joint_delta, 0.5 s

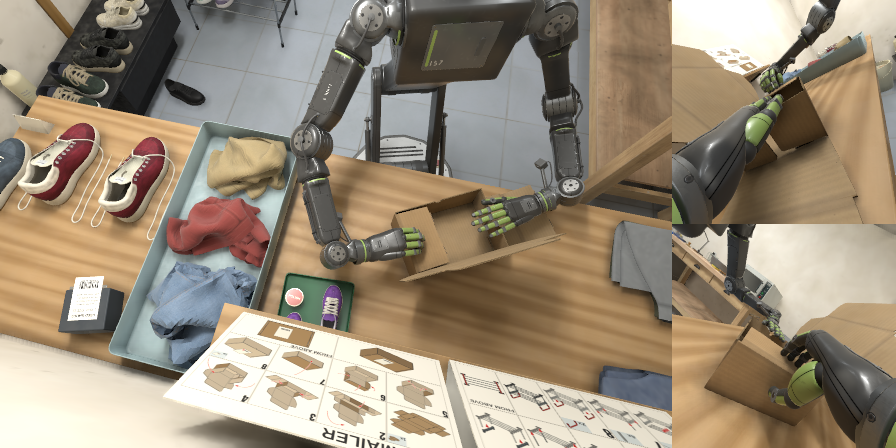R joints 53 32 -57 50 137 -86 -101, 502 -135 82, -11 63 -77, -14 76 64, 55, tips 16 16 124, 21 85 126, 4 85 126, -12 79 122, -27 79 110. L joints 10 30 -13 91 98 -68 -70, 424 126 22, 6 -56 -83, -29 78 -55, 29, tips 51 -104 76, 26 -144 97, 4 -153 102, -18 -145 97, -42 -121 87. Torso joints 433. Base. Camera 803 -332 1078, -34 1 -94, 6 100 -1

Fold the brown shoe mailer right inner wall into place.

R556521410634343615632488t500508499i500495500m500497499r500500500l499502500 L501501498501497499506499t500500501i500501500m500500500r500500499l501502503 B500500500
